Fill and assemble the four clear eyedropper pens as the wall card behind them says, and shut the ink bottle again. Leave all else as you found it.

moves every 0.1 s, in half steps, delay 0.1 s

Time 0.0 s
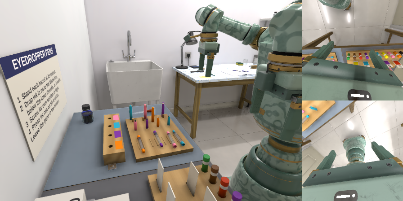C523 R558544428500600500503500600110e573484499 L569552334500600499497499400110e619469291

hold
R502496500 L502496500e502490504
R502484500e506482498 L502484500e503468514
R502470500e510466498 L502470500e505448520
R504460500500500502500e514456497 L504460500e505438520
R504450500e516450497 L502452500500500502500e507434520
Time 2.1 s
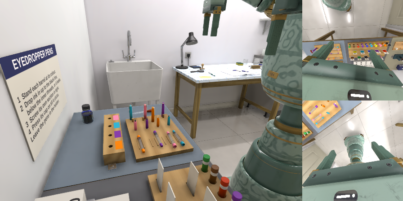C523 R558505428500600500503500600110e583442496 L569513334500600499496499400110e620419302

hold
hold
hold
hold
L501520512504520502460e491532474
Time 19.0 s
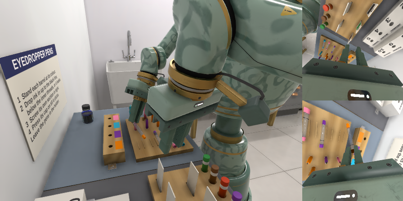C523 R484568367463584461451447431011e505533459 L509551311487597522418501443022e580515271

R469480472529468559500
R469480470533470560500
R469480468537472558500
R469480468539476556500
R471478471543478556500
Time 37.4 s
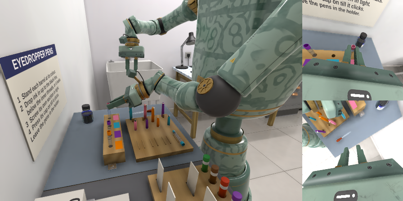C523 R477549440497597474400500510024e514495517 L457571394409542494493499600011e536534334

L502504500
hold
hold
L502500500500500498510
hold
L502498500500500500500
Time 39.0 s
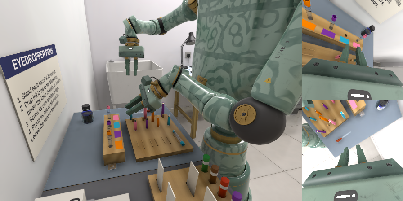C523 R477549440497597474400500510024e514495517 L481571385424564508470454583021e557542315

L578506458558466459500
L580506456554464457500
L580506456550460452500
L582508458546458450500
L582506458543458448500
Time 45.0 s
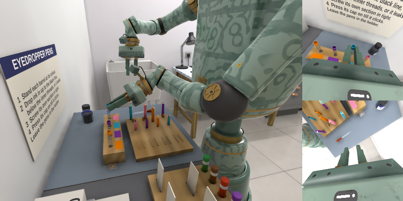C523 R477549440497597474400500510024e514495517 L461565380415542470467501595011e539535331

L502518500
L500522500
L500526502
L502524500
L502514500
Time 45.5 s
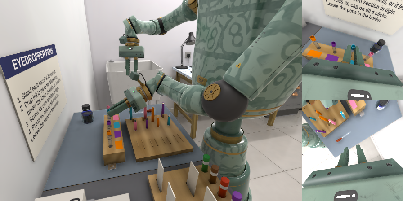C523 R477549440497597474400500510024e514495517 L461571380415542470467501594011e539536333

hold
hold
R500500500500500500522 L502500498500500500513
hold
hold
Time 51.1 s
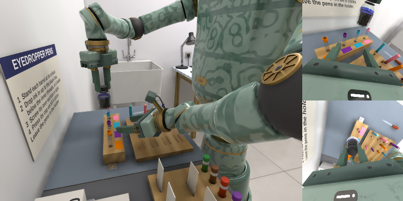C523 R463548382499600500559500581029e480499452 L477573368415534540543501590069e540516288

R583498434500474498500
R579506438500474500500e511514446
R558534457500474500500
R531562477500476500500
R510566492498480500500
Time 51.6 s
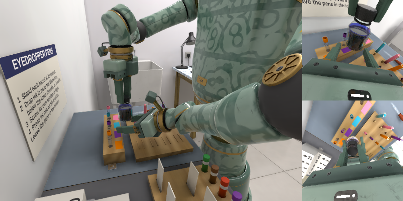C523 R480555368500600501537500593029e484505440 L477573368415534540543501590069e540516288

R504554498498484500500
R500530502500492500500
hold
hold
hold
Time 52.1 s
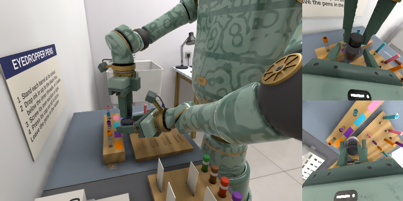C523 R480563368500600500530500595029e487510440 L477573368415534540543501590069e540516288

hold
R502498500
L502498500500500500460
L502498498500500498460
L502500496500500498460
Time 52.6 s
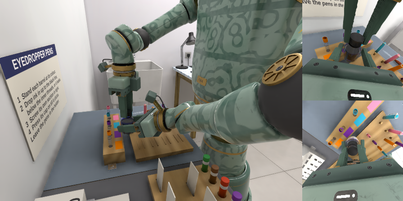C523 R481563368500600500530500595029e487509440 L477573368415534540543500590046e540515288

L502500498502500500490
R500500500500496502500 L502500498502500500490
R498498500500476502500 L502498498500500500490
R498498502498454500500 L502498500
R500498502500444500500e506510502
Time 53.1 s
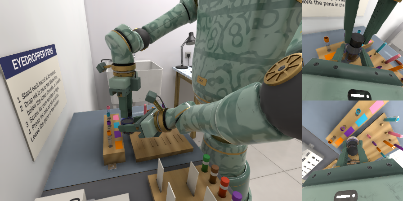C523 R480563367501600500515500599029e487510440 L477573368415535540542501591046e541516288

R500498502500438502500
R500498500500418502500
R498498502500398500500 L502498500502502500500
R498498502500390500500
R498498502500388502500e508512498
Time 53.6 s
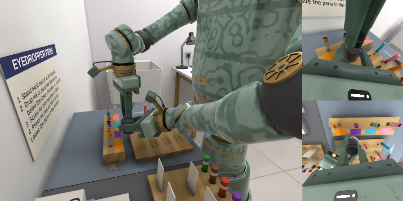C523 R480563367500600500438501578029e488512440 L477573368416535541544500590046e540515288

R500498500500386502500
R500498500500388500500
R500498502502388500500e506510498 L502500498
R500498502500386502500
R500498502500388502500
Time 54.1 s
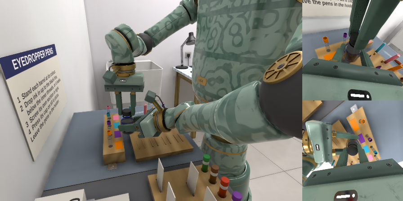C523 R481562367500600499402500483029e490515439 L477573368415534541544500590046e540515288

R500498502502386500500
R500498502502386500500e508510496
R498498502500386502500
R498498502500388502500
R500496504500390502500
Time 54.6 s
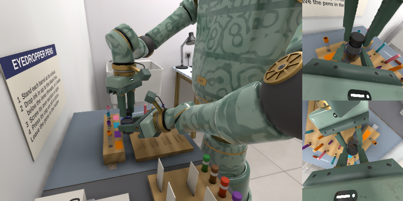C523 R481562367500600500468500405029e492517438 L477573368415534541543500590046e540515288

R500496502500388502500e508508498
R498498502502388502500
R498498502502386502500 L504500500
R498498502500388500500e506510498
R498496502500388500500
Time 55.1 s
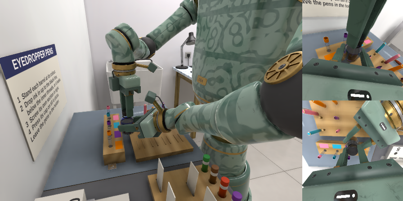C523 R481562368501600500568499427029e493519438 L477573368415534541543500590046e541515288

R500496502500386502500
R500496502500386502500
R500498500500396502500e508510496
R498498500500436500500
R500500500500476500500
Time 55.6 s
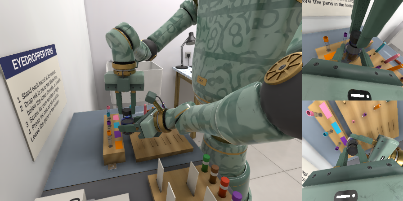C523 R481562368500600500600500509029e495521437 L477574368415534541543500590046e541515288

hold
hold
hold
hold
hold
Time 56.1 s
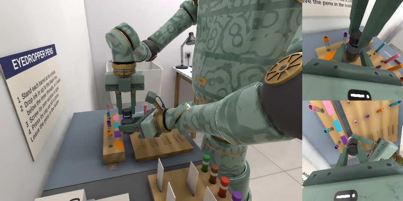C523 R480562368499600500599501512029e495521437 L477573368415534541543500590046e541515288

L502496500
hold
hold
hold
R500480502
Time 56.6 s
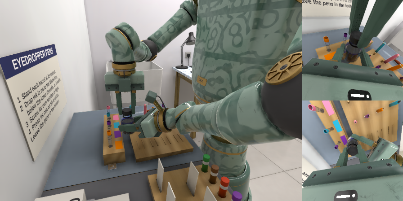C523 R481562368500600500599500511029e495521437 L477573368415534541543500590046e541515287

R500466508500504500500
R490480534500518500500
R481506561500534498500
R476524583500546498500 L500500502
R473532593500552500500e512520583
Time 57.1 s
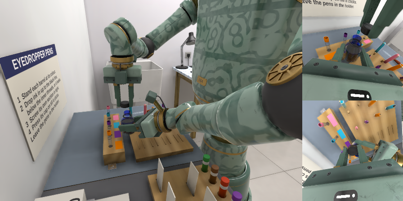C523 R477560380500600500599500488029e492519449 L477573368415534541544500590046e541515287

R471534595500554500500
R471534595500554500500
R471534595500552500500
R471534595502552500500
R471534595502554500500e529508567
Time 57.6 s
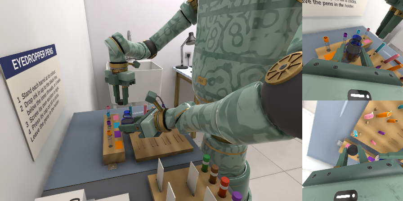C523 R469570406500600500580500441029e497523472 L477573368415534541544500590046e541515288

R474538591500554500500
R478556575500556500500
R483570551500554502500
R493568528502544502500
R498556508502530502500
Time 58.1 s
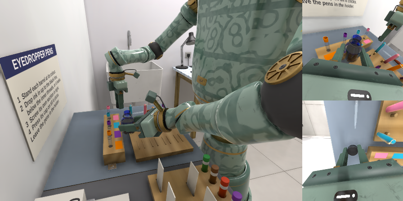C523 R463585423500600500542500409029e506527482 L477573368415534541543500590046e541515288

R500540498500514502500
R502528498
R502514500
hold
hold
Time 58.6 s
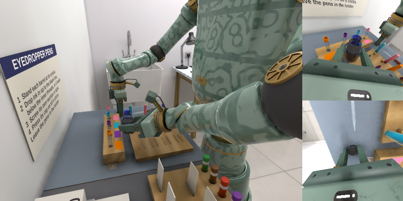C523 R463592423500600500536500407029e508529480 L477573368415534541543500590046e541515288

hold
hold
R500502500500500500511
hold
hold
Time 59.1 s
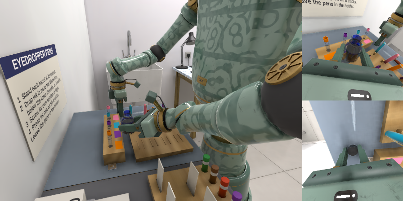C523 R463592423500600500537500407040e508529480 L477573368415534541543500590046e541515288

hold
R502488500
R506464500500500502500
R524458505497502514500
R554472511492506534500e559506565
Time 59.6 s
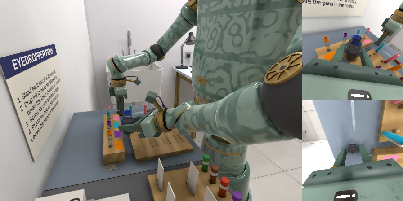C523 R464587423498600499536500407040e507528481 L477573368415534541544500590046e541515288

R579484514488510547500
R589486514485510553500
R591488514483508555500
R591486514481508555500
R580490512482508549500
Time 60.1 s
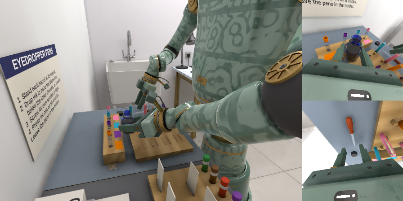C523 R488582428449585488526502403040e534528504 L477573368415534541544500590046e541515288

R558500509484506541500
R536506504491502530500
R516504501495500514500
hold
hold
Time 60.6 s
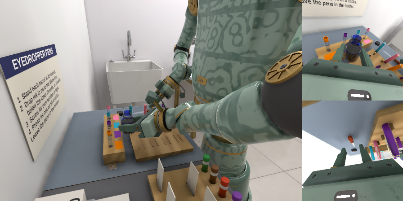C523 R497582429431571484523500403040e545527508 L477573368415534541543500590046e541515288

hold
hold
R502514502500498500484
R504526502
R502528502502498500500
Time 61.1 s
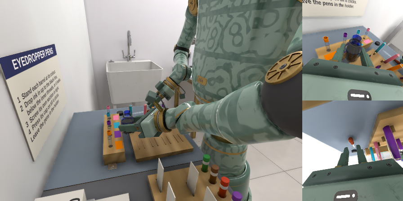C523 R497585429431571483524500403024e545527508 L477573368415534541543500590046e541515288

R502526500
R502516500
hold
hold
hold
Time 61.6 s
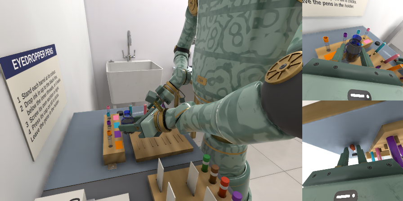C523 R497589429431571483524500403024e545528507 L477573368415534541543500590046e541515288

R500502500
R500506500
R500508500
R500508500
R500500500
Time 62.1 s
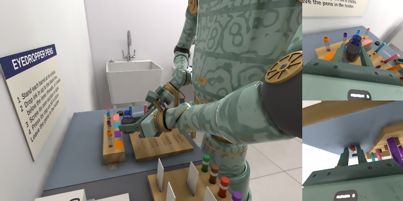C523 R497590429431570483524500403024e545528507 L477573368415534541543500590046e541515288

hold
hold
hold
hold
hold
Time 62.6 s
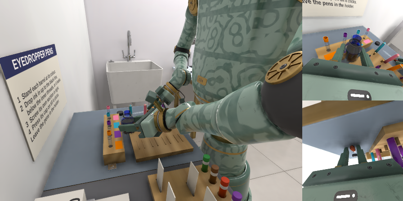C523 R497590429431571483524500403024e545528507 L477573368415534541543500590046e541515288

R500500500500500500496
hold
R500500500500500500496
hold
R500500500500500500496
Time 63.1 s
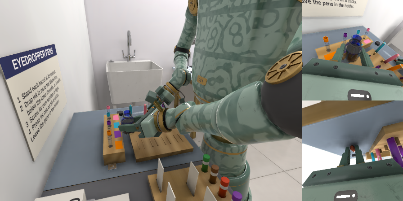C523 R497590429432571483524500403016e545528507 L477573368415534541543500590046e541515288

hold
R500500500500500500497
hold
R500500500500500500497
hold
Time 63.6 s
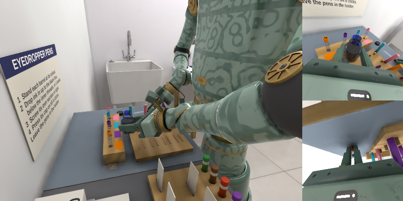C523 R497590429432571483524500403007e545528507 L477573368415534541543500590046e541515288

hold
hold
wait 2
R500492500
R500468500498500500500
R500444496490506496500
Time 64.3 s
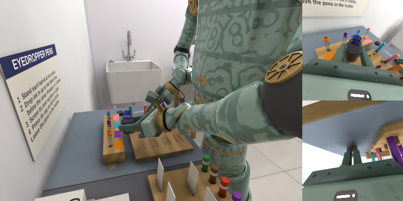C523 R497587429432571483524500403007e545527507 L477573368415534541544500590046e541515288

R499430484469518480500
R492424466450530468500
R485432439444536461500
R478438421444538455500
R476440413446538451500
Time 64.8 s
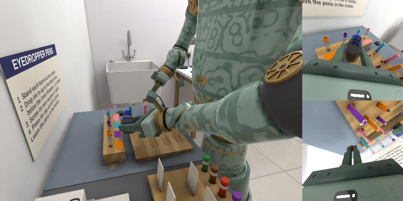C523 R494568417448578467491456411007e541529505 L477573368415534541543500590046e541515288

R476442415450538450500
R478440415454540448500
R478440415459540444500e449538405
R478440413461540440500e437526403
R478440415465540438500
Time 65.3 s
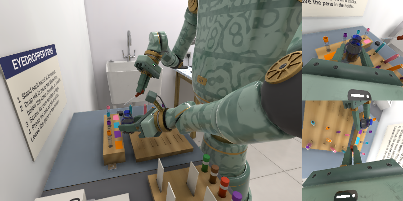C523 R487552394473581448435445447007e529541481 L477573368415534541543500590046e541515288

R478438417471540437500
R480438417475540435500
R480438419477538435500
R482446427483534439500
R488474451490524455500e474486453
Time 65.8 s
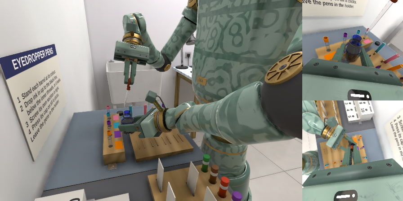C523 R481536372500576435402488486007e510536458 L477573368415534541543500590046e541515288

R493498472493514474500e497498472
R498504490496506490500e504502490
hold
hold
hold
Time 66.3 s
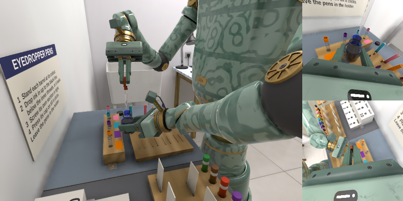C523 R480536368505574433400500493007e510536455 L477573368415534541543500590046e541515288

hold
R502522498
R504544496
R504556496
R502558500
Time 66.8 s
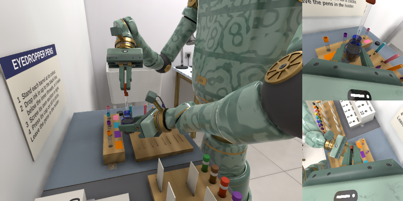C523 R480544367505574433400500492007e515539455 L477573368415534541543500590046e541515288

R500554502e534520498
R500548502e530516495
R502528500
R502508500
hold
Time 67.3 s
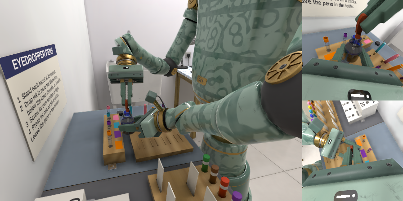C523 R481554367505574433400500493007e521542455 L477573368415534541543500590046e541515288

hold
hold
R500500502
R498502502
R496506502
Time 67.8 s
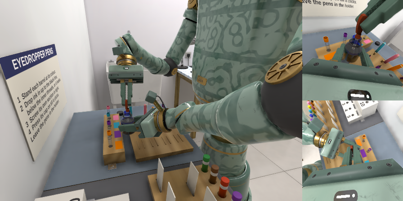C523 R480554368505574433400500493007e521542455 L477573368415534541543500590046e541515288

R498508502
R500510502
R500510500
R502508500
R502498500
